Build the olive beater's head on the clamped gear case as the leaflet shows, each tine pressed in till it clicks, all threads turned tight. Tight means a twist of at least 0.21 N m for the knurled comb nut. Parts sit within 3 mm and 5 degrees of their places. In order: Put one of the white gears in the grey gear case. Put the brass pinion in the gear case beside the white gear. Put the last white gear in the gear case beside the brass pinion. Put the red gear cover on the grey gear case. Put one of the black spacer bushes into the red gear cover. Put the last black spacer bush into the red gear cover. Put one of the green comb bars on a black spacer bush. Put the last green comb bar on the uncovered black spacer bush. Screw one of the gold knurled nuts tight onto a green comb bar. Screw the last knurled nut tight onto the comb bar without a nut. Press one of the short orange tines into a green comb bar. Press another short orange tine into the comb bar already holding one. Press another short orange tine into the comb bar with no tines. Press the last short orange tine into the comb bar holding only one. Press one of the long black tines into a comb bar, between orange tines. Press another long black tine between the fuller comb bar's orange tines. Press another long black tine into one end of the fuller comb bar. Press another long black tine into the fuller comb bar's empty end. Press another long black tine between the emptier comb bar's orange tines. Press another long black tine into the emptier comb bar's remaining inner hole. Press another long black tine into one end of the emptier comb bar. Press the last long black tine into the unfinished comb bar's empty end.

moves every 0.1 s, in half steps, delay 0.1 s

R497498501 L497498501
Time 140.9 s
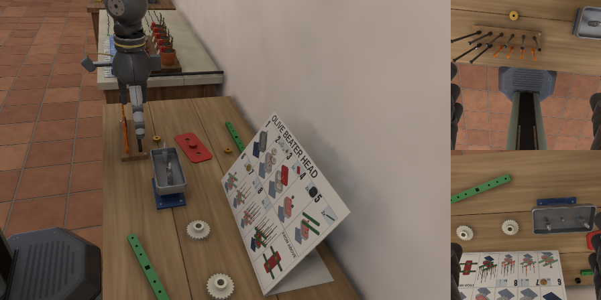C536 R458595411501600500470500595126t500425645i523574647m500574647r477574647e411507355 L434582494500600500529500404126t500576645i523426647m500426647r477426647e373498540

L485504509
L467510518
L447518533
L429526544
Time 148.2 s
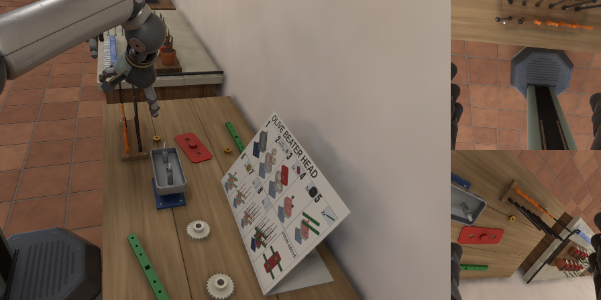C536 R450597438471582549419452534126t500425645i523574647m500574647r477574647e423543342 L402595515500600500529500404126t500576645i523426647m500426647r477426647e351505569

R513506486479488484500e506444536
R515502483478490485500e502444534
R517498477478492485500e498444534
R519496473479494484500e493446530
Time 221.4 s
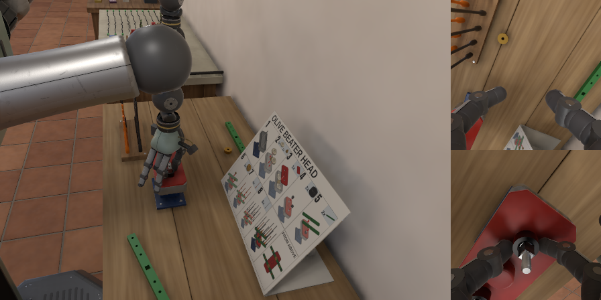C536 R473652431501600500446501416023t500479644i523578645m500519646r477589640e478545366 L464614519500600500579500561039t500529645i523398629m500473647r477397629e392525527

Rt500490501i500514492m500509501r500508494
Rt500491501i500514492m500509501r500509493
R497498497t500492501i500513491m500508501
R497496497t500494501i500511492r500507494
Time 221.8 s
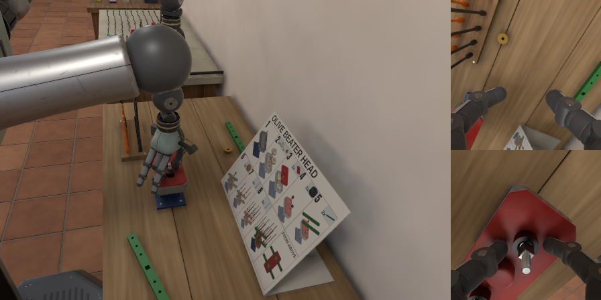C536 R473652431501600500446501416036t500471644i523590639m500526646r477595635e478545366 L464614519500600500579500561039t500529645i523398629m500473647r477397629e392525527

R499486497t500499501i500509493m500501501
R499470497t500506499i500503497m500491498r500505496
R499458497t500511498i500496503m500483496r500499501e495468491
R499452497t500501500i500501499m500499500r500502498
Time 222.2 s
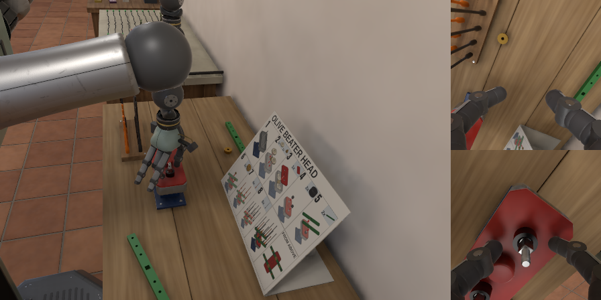C536 R473649431501600500446500416043t500468645i523601630m500529647r477601631e478543365 L464614519500600500579500561039t500529645i523398629m500473647r477397629e392525527

R499460497t500500501m500503501
R497480497t500498501m500507502
Ri500502498r500503497
hold
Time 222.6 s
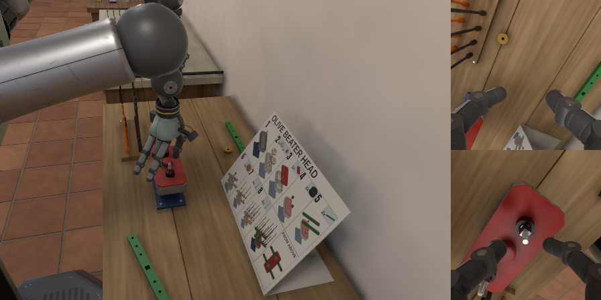C536 R473642431501600500446500416036t500471645i523602630m500525646r477600631e477538363 L464614519500600500579500561039t500529645i523398629m500473647r477397629e392525527

hold
Rt500498501i500499501m500503501r500502498
Rt500489504i500492507m500514504r500498502
Rt500473505i500483512m500526504r500487509
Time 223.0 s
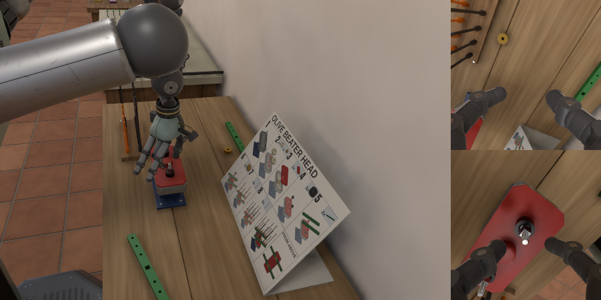C536 R473642430501600500446500416043t500469646i523601630m500530648r477599632e477538364 L464614519500600500579500561039t500529645i523398629m500473647r477397629e392525527

Rt500459500i500482512m500538501r500479513
Rt500463498i500482511m500536497
Rt500474496i500485508r500487507
Rt500487496i500489505r500491504
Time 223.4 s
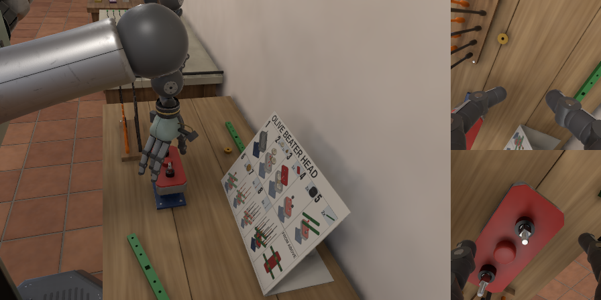C536 R473642430500600500446500416115t500434648i523583643m500567649r477581644e477538364 L464614519500600500579500561039t500529645i523398629m500473647r477397629e392525527

Rt500494497r500494502
hold
R500500487t500501499i500496500m500497500r500495500
R502500466t500505500i500493500m500494500r500493500
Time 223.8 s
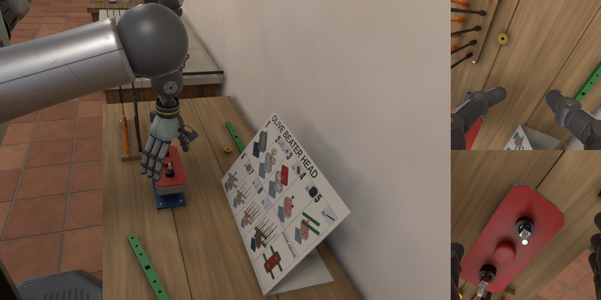C536 R473642430500600500446500416126t500426645i523574647m500573647r477574647e477538364 L464614519500600500579500561039t500529645i523398629m500473647r477397629e392525527

R506504439502506501500t500509500i500491500m500491500r500491500
R508506416502512501500t500511500i500490500m500490500r500490500
R506510401500516500500t500510499i500489499m500490499r500489499
R506514397500518500500t500508499i500489499m500490499r500489499
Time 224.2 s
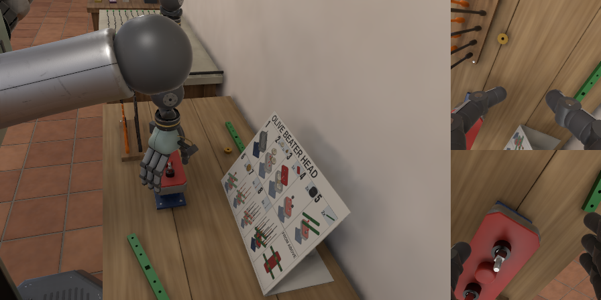C536 R475643416500600501441501419109t500435646i523562647m500562647r477562647e480538352 L464614519500600500579500561039t500529645i523398629m500473647r477397629e392525527

R501524402500520500500t500506500i500490500m500490500r500489500e503512418
R493536409497524501500t500506500i500490500m500490500r500489500e501518430
R485546414497524501500t500506500i500489500m500489500r500489500e500528432
R479552416500522500500t500508500i500488500m500489500r500488500e497536435
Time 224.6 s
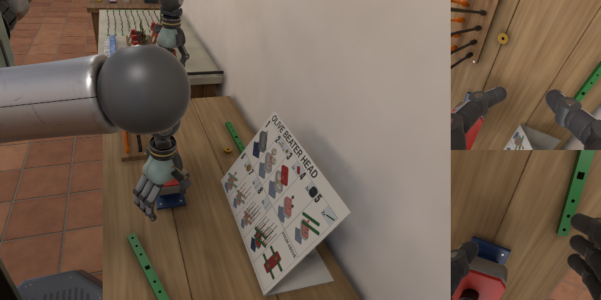C536 R474650396500600500429500430090t500443645i523550647m500551647r477549646e481541333 L464614519500600500579500561039t500529645i523398629m500473647r477397629e392525527

R475556416500522500500t500509500i500488500m500489500r500488500
R472558417500520500500t500509500i500488500m500488500r500488500
R474558427500516500500t500510500i500488500m500488500r500488500e489550438
R480556442500512500500t500510500i500490500m500489500r500495500e488560448
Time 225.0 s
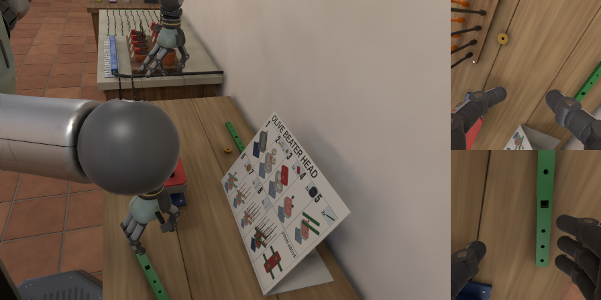C536 R469662378500600501419500442069t500451645i523536647m500538647r477536646e479549318 L464614519500600500579500561039t500529645i523398629m500473647r477397629e392525527

R485550460t500510500i500495500m500495500r500495500e492554465
R490542478500502500500t500510500i500496500m500495500r500496500
R495526491t500510500i500498500
Rt500501500i500499500m500499500r500499500
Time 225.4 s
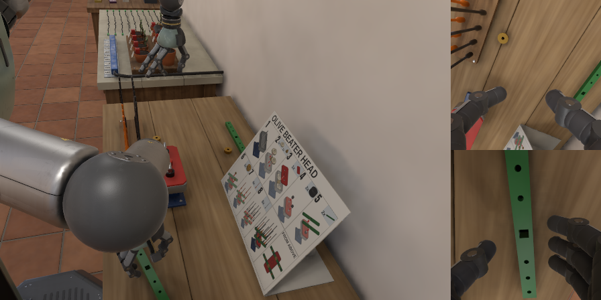C536 R466673370499600501416500445050t500462645i523529647m500530647r477529646e477560309 L464614519500600500579500561039t500529645i523398629m500473647r477397629e392525527

Rt500504499i500497500m500497500r500497500
Ri500499500m500499500r500499500
Rt500506500
Rt500505500i500501500r500501500
Rt500503500i500499500m500499500r500499500
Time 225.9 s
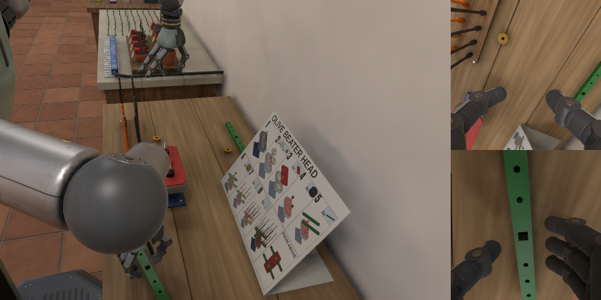C536 R466673370499600501416500445043t500466645i523527647m500527647r477527646e477561309 L464614519500600500579500561039t500529645i523398629m500473647r477397629e392525527

R500500500t500502500i500501500m500501500r500501500
hold
Rm500501500
R497498501
